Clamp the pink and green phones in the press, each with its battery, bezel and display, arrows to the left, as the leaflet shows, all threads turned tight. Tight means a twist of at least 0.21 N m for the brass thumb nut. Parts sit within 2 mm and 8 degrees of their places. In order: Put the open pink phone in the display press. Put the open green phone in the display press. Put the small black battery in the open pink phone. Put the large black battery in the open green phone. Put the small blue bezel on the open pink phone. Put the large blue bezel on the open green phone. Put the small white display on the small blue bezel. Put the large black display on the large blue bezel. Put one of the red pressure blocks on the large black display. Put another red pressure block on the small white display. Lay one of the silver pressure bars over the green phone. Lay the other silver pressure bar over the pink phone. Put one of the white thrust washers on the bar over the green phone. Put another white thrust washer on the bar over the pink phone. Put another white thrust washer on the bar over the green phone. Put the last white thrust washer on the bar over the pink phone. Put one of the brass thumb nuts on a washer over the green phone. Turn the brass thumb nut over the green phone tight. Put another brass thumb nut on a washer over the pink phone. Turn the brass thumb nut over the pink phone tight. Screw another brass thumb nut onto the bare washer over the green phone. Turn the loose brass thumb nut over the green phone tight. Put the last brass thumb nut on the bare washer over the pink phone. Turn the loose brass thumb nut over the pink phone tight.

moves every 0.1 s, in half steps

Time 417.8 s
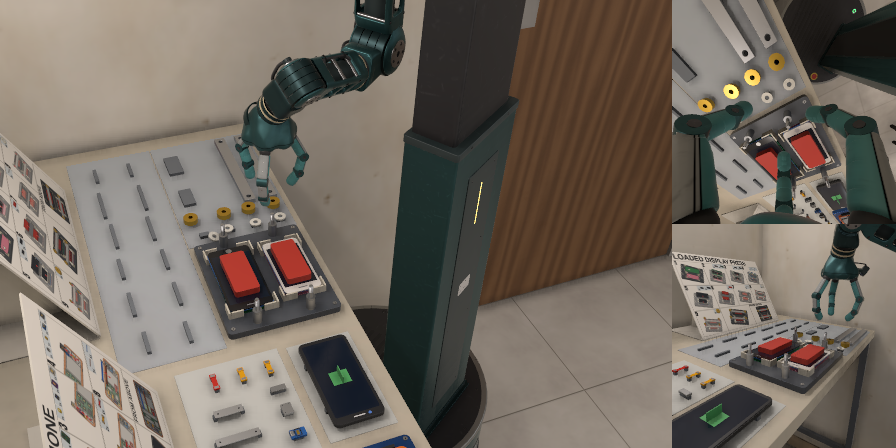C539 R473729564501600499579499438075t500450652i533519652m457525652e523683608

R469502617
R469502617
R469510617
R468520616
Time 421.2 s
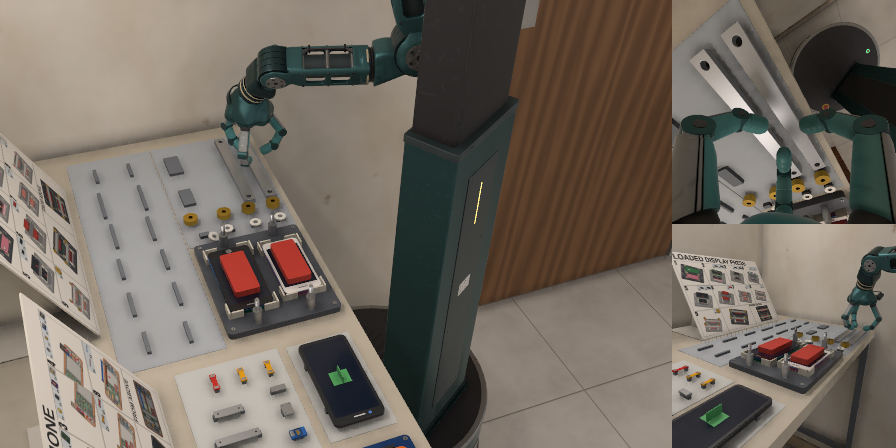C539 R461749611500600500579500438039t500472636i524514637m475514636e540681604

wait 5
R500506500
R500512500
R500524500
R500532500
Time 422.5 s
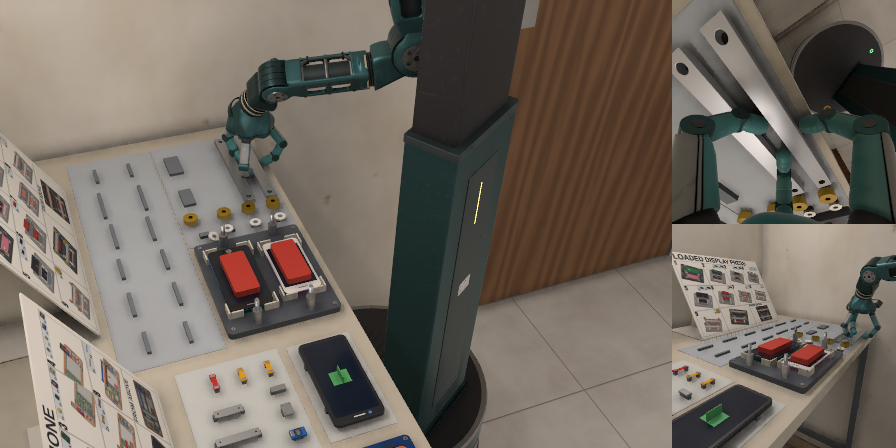C539 R461756611500600500579500438039t500472636i524514637m475514636e539681604

R509506504
R511506506
R508504503
R506504502
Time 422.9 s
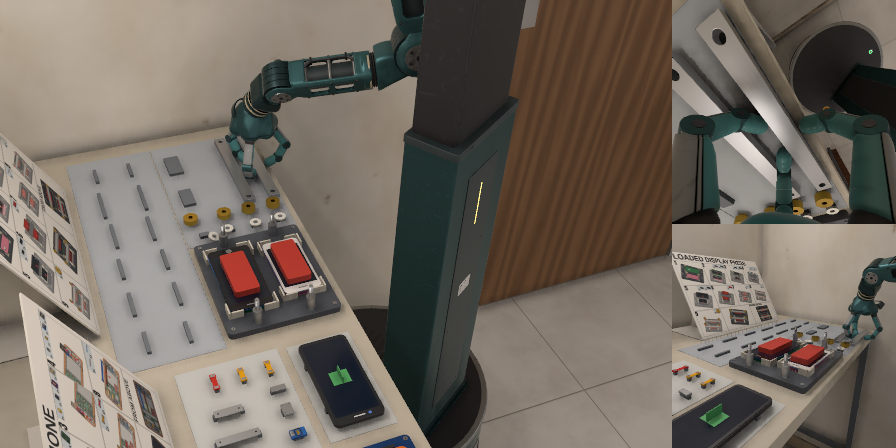C539 R463757611500600500579500438040t500472636i524514637m475514636e540681603

hold
R504502501
Rt500500501m500500501
hold
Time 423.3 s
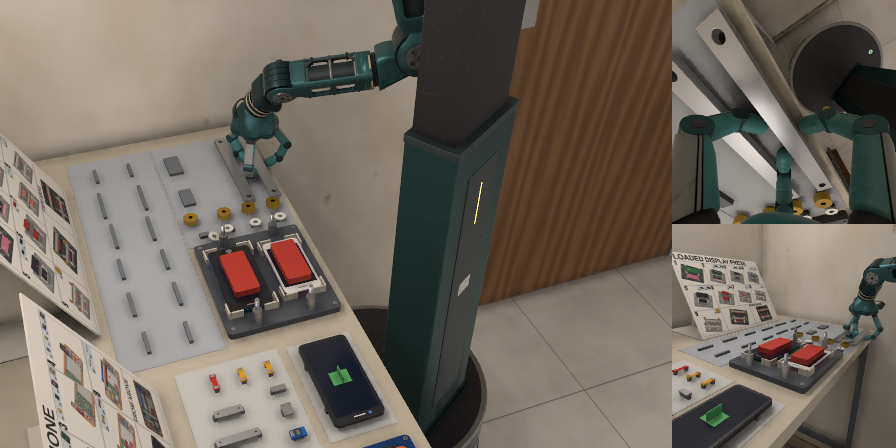C539 R463757612500600500579500438039t500472636i524514637m475514636e540680603

Rt500503501i497498500m502499501
Rt500505500i495497499m504498500
Ri495497500
Rt500504500i496497500m504498500
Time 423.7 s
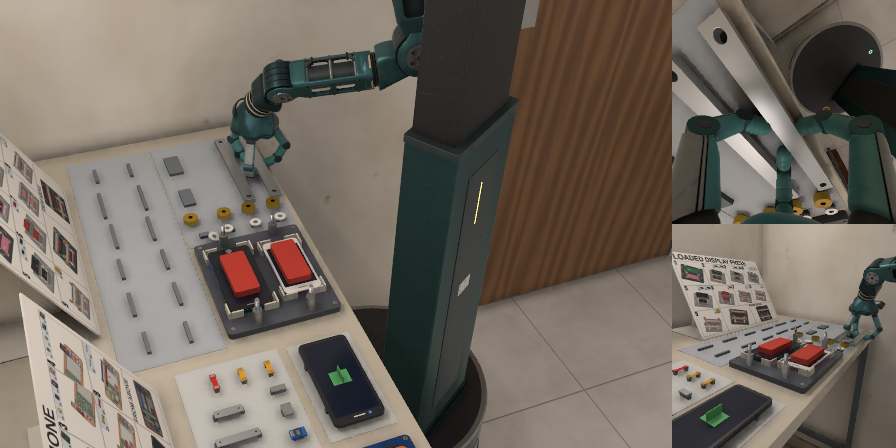C539 R463757612500600500579500438031t500476636i521512637m479512636e540680603

Rt500498500i501500500m504498500
Rm504498500
Rm504497500
Rm504498500
Rt500501500i499499499m501500500
Rt500503499i495497497m502499498
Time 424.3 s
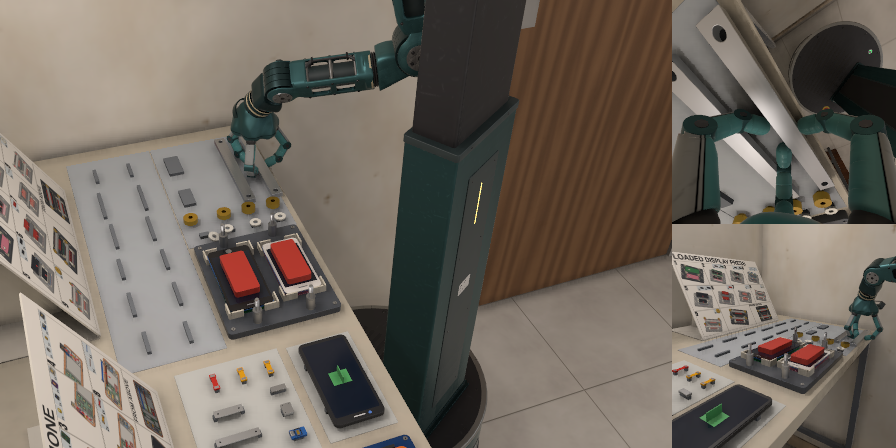C539 R463757611500600500579500438031t500474636i522513637m482510636e540680603

Rt500505498i492496496m505497497
Rt500506498i491495495m507496496
hold
hold
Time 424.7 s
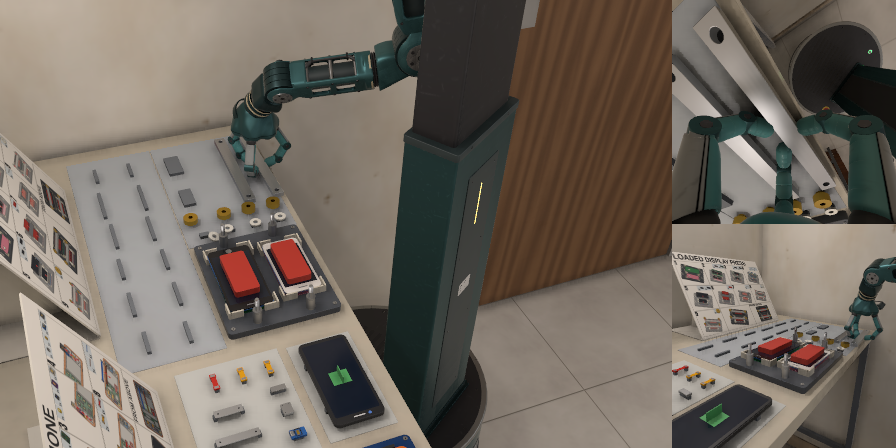C539 R463758612500600500579500438027t500479635i521512636m483510635e540680603

hold
R500486500
R500474500
R500472500
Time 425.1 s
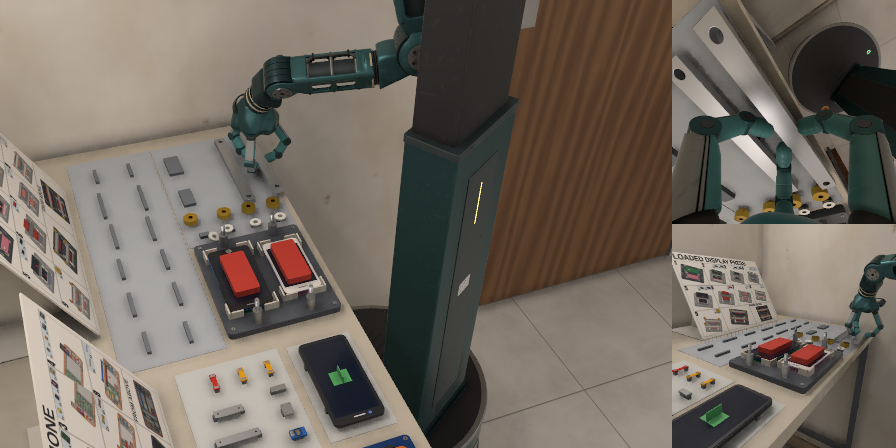C539 R464754612500600500579500438026t500479635i521512636m483510635e541680603

R500476500
hold
R498494499
hold
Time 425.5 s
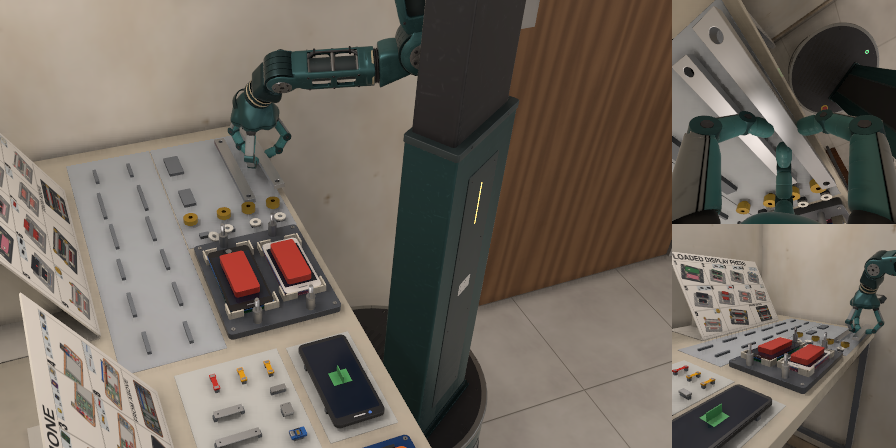C539 R464752611500600500579500438026t500479635i521512636m483510635e542680603

hold
hold
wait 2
R500484487
R500466470
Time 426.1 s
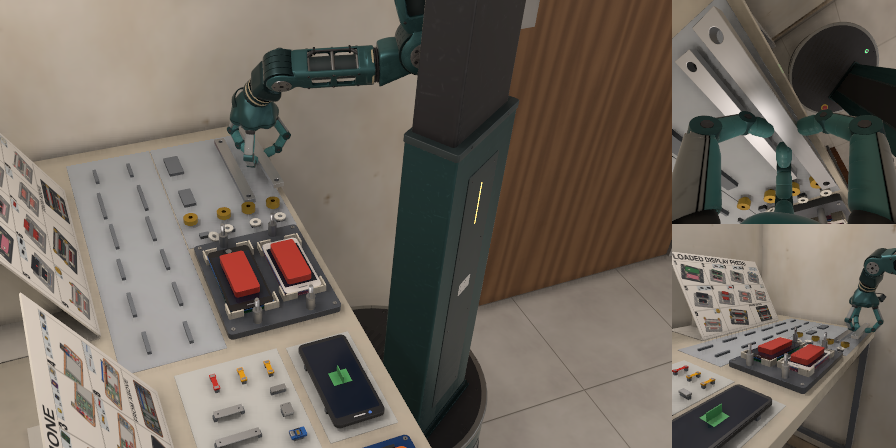C539 R463749610500600500579500438026t500479635i521512636m484510635e542680604

R498448436
R497442400
R494460378
R496484369498502499500
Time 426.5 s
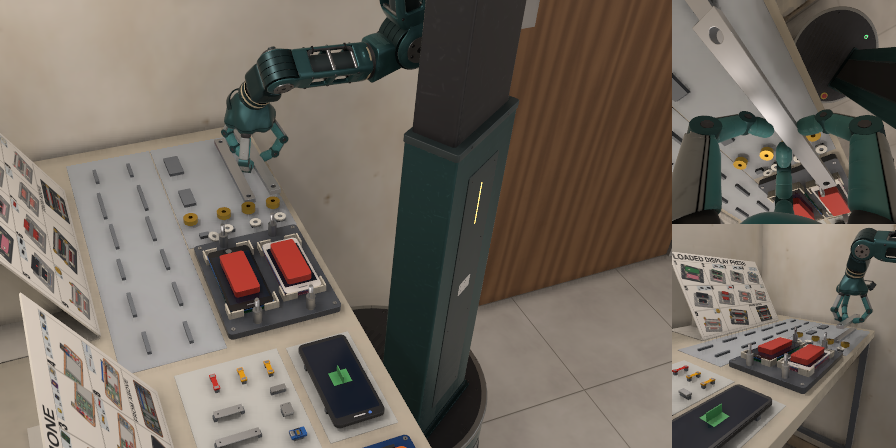C539 R463740588499600500579501438026t500479635i521512636m484509635e536681611

R495498366
R495500366500502497500
R495500366
R497500368498502499500
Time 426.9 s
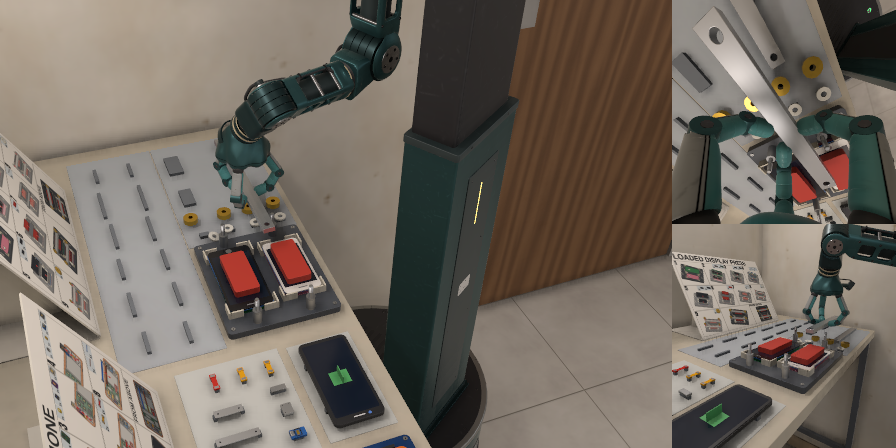C539 R462740560500600501578501437026t500479635i521512636m484509635e519683602

R497498368
R496498369
R495498371
R497498378498502499500
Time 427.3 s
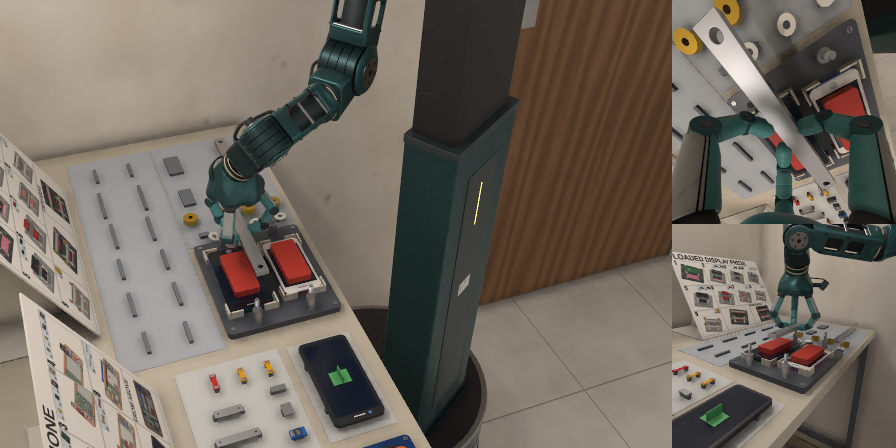C539 R461740532500600501577501437026t500479635i521512636m484509635e508680582

R498498403
R498498436
R500498470
hold
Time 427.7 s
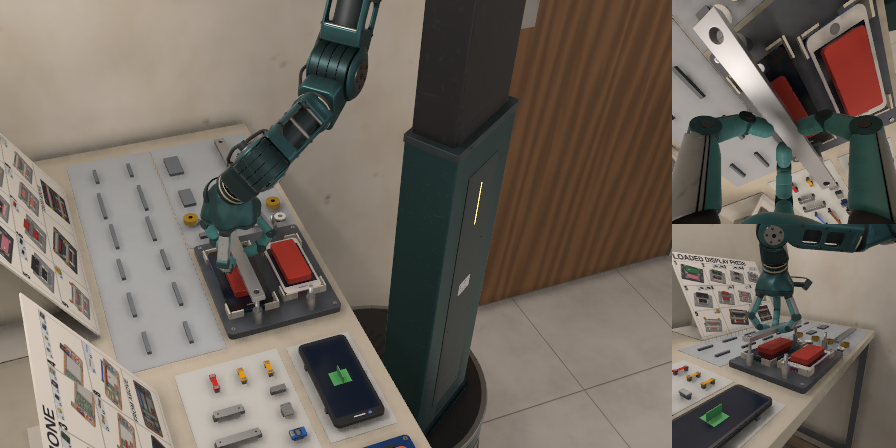C539 R461740520500600500577500436026t500479635i521512636m484509635e503674568

hold
R499500502
hold
hold
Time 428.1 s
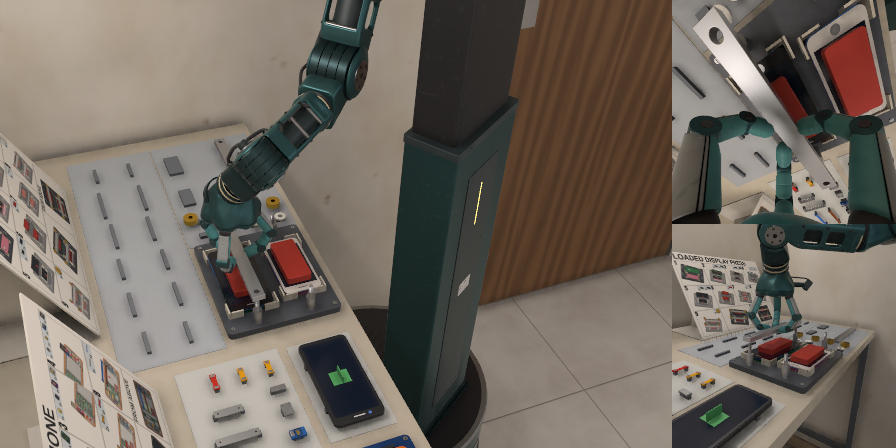C539 R461740520500600500577500436026t500479635i521512636m484509635e503674568

hold
R500498500
hold
hold
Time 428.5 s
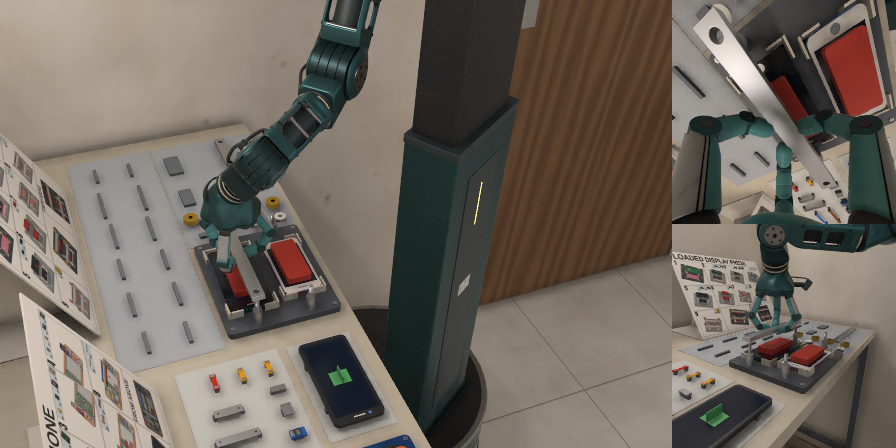C539 R461740520500600500577500436026t500479635i521512636m484509635e503674568

R500502500
R500508500
R500516500
R502522501
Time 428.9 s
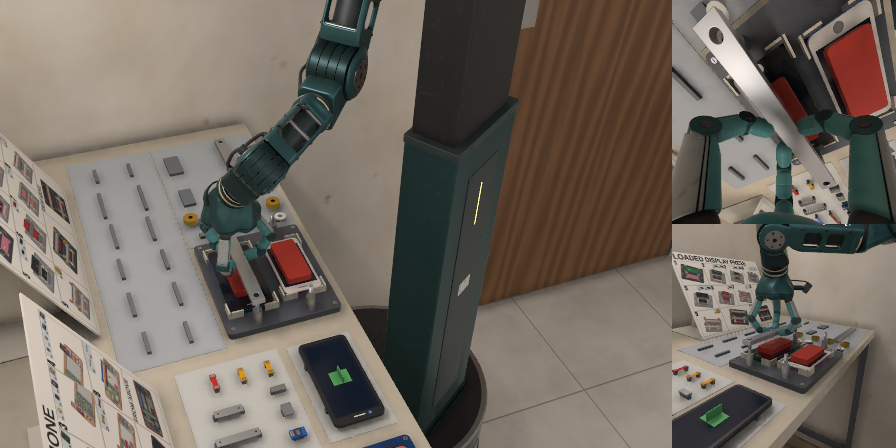C539 R461743520500600500577500436026t500479635i521512636m484509635e503674568

R502524501
R500522500
R500516500
R500510500
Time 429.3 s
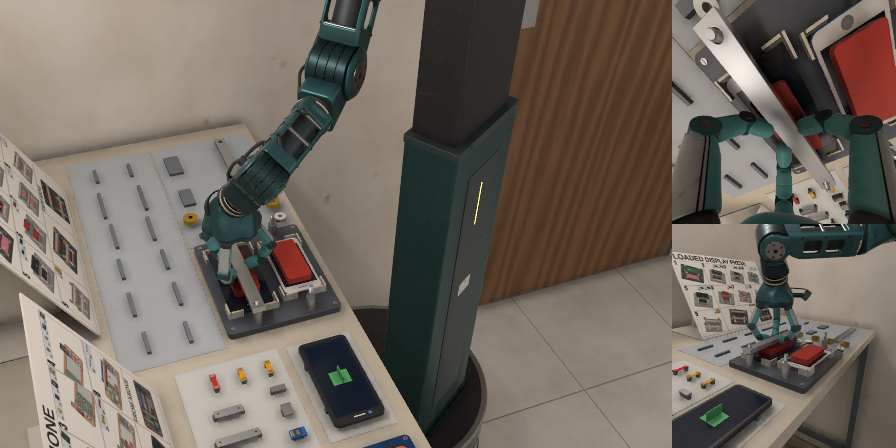C539 R461747520500600500577500436026t500479635i521512636m484509635e502673567

hold
R500502500
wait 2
Rt500502499
Rt500500499i494497497m502499498
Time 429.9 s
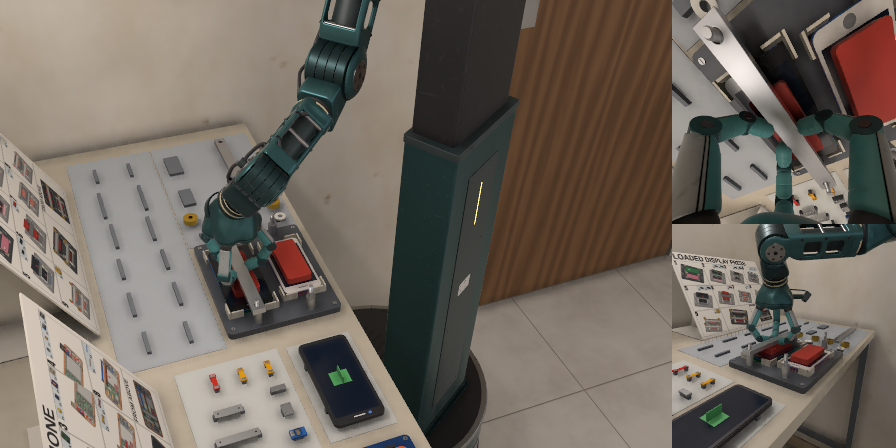C539 R461748520500600500577500436026t500479635i521512636m484509635e502673567

Rt500496501i499499499m497502500
Rt500494501i502501500m493504501
Rt500494501i502501500m493504501
Rt500496501i502501500m494503501
